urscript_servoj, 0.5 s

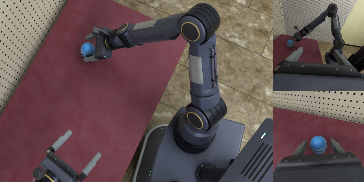R joints 32 25 9 109 79 12 58, 558 -335 913, 72 19 -66, 25 -97 0, 82. L joints 5 28 11 90 48 90 77, 415 36 1130, -36 -90 -23, -93 32 18, 110. Torso joints 475. Camera 237 41 2116, 7 -22 -97, -96 -29 0
servoj([0.5536, 0.4340, 0.1555, 1.8975, 1.3751, 0.2067, 1.0079]) # right
rq_move(64) # right
servoj([0.0912, 0.4826, 0.1885, 1.5642, 0.8444, 1.5698, 1.3485]) # left
rq_move(0) # left
set_torso([0.475])

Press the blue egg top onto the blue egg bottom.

servoj([0.5108, 0.3728, 0.0952, 1.9221, 1.2765, 0.2414, 1.1242]) # right
rq_move(53) # right
servoj([0.0914, 0.4814, 0.1885, 1.5656, 0.8444, 1.5697, 1.3479]) # left
